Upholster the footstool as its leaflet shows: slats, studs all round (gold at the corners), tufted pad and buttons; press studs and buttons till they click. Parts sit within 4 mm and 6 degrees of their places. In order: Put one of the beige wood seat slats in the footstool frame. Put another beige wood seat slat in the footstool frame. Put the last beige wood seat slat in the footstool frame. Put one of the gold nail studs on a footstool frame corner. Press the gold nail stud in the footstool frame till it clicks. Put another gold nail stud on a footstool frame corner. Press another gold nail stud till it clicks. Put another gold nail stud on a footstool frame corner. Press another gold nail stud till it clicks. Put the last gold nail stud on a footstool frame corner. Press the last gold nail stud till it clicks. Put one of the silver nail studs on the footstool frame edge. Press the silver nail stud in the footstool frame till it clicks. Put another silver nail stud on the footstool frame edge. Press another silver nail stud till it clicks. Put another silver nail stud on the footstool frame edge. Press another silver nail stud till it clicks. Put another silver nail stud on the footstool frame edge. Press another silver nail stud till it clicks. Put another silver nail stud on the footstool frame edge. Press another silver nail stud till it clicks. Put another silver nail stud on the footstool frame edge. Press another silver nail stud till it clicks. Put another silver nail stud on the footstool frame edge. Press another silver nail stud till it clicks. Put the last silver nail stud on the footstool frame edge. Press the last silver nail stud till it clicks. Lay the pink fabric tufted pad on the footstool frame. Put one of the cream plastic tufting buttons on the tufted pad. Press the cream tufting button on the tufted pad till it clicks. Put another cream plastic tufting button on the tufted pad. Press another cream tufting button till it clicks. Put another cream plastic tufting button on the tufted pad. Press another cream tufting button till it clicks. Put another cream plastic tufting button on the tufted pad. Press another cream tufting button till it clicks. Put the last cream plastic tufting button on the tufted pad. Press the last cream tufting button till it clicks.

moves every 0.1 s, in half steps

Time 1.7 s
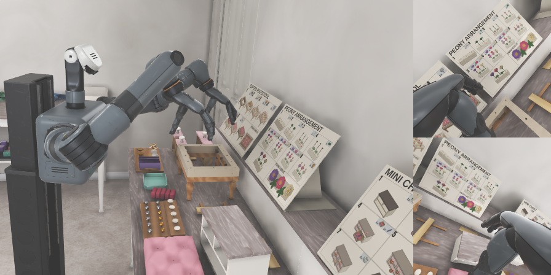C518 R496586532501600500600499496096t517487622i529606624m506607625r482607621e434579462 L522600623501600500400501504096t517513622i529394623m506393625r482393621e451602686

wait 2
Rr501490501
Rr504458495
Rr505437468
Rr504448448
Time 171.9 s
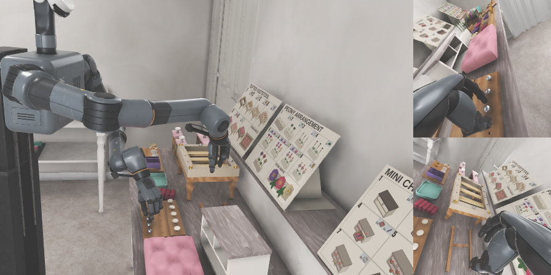C518 R519622555500600500531500595042t517517624i526576624m506576625r487540566e440563484 L464677554508599507433500574013t517474623i525433625m506456575r487460567e408623651

L500512500
hold
hold
Lt500498500i500504500
Lt500496500i500506500
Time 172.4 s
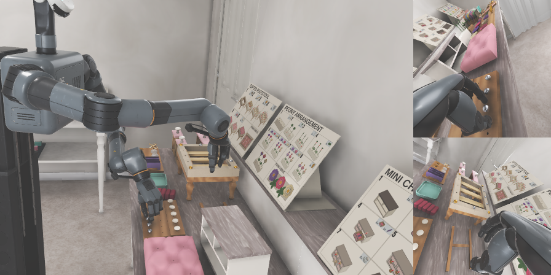C518 R519622555500600500531500595042t517517624i526576624m506576625r487540566e440563484 L464678554508599507433500574012t517474623i525434625m506456575r487460567e408623651

Li500507499
Lt499496500i499507499
Lt500496500i500506499
Lt500496500i500503500
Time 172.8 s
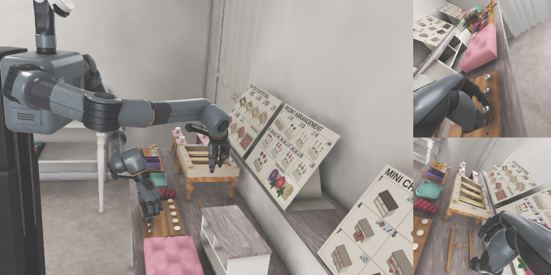C518 R519622555500600500531500595042t517517624i526576624m506576625r487540566e440563484 L464678554508599507433500574004t517469624i525440625m506456575r487460567e408623651

Lt500496500i500499500
Lt501498499i500504499
Lt501494498i500508497m500500498r500500498
Lt501491497i499512496m500500497r500500497
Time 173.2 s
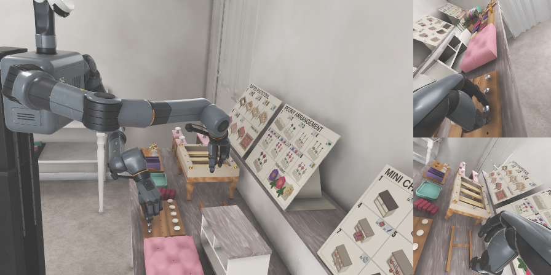C518 R519622555500600500531500595042t517517624i526576624m506576625r487540566e440563484 L464678554508599507433500574002t517468623i525441625m506456574r487460566e408623651

L500498500
L500484500m500500497r500500497
L502468504m500500497r500500497
L506452515m500500497r500500497
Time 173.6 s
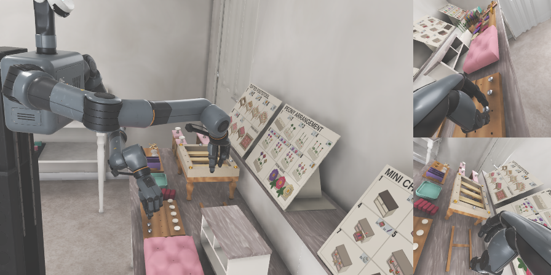C518 R519622555500600500531500595042t517517624i526576624m506576625r487540566e440563484 L464674555508599507433500574002t515467623i524442625m506456570r487460562e408623651

L514442531500498500500t503491498m500500497r500500497
L526444554500496500500
L535450574500494500500m500500497r500499497
L537454582501494502500e504460563
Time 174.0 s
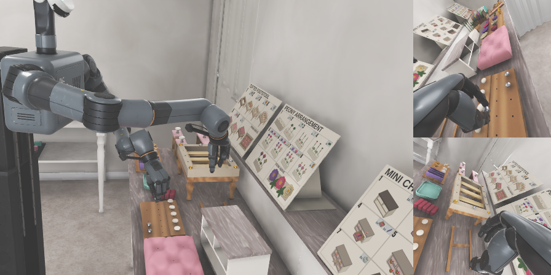C518 R519622555500600500531500595042t517517624i526576624m506576625r487540566e440563484 L470662567508599507431501572002t516468623i524442625m506456566r487459559e409618660

L537454582501494502500m500500497r500499498e506456562
L539452583500494500500
L539454581500494500500
L539452581500494500500m500499499r500499499
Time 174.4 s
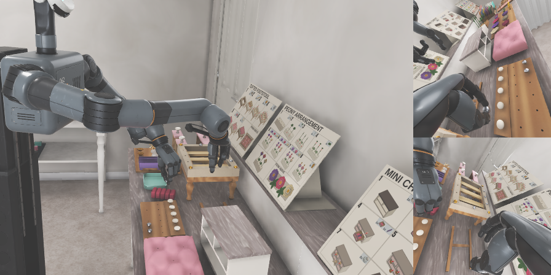C518 R519622555500600500531500595042t517517624i526576624m506576625r487540566e440563484 L477653583507599507428500569002t516468623i524442625m506456564r487459557e409608673

L537452582500494500500
L538452584501492502500
L537454582501492502500
L539456581500494500500
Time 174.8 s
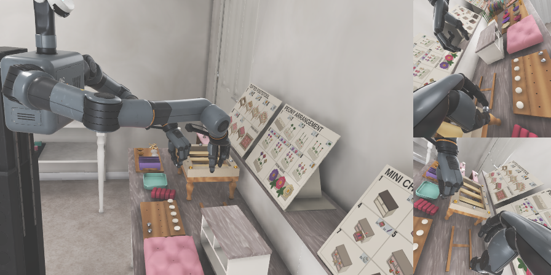C518 R519622555500600500531500595042t517517624i526576624m506576625r487540566e440563484 L486641603507600507424500565002t516468623i524442625m506455564r486458556e407597684

L539458583500494500500
L539468581500494500500
L536480576502494499500
L525498555
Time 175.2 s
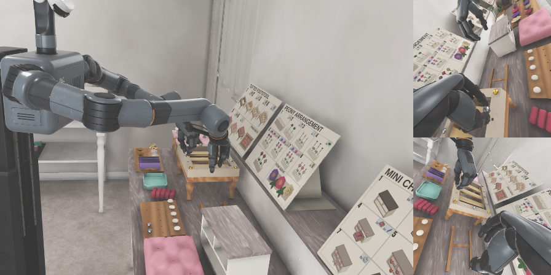C518 R519622555500600500531500595042t517517624i526576624m506576625r487540566e440563484 L494635620507599508422500562002t516468623i524442625m506455564r486458556e404587690

L513512529
L507512512
hold
L499500498500498500500
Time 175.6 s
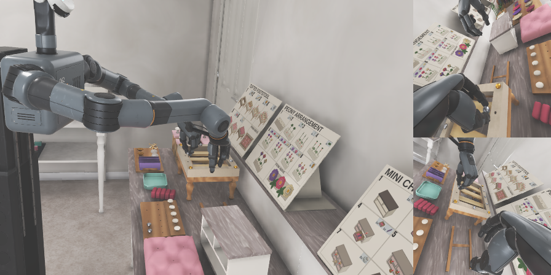C518 R519622555500600500531500595042t517517624i526576624m506576625r487540566e440563484 L495637622506599508421500562002t516468623i524442625m506455564r486458556e404586691

hold
L498500501500500500500
hold
L502500499501500502500
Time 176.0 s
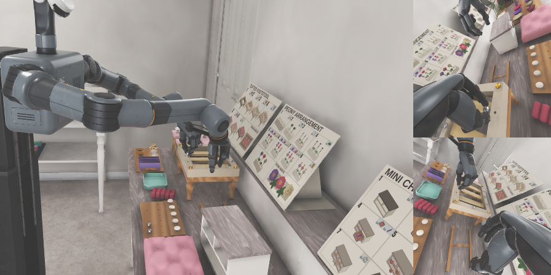C518 R519622555500600500531500595042t517517624i526576624m506576625r487540566e440563484 L495637623506599508421500562002t516468623i524442625m506455564r486458556e403586691

L505508497506500515500
L509514495510500527500t504491497r500499500
L507516496509500520500
L503516496
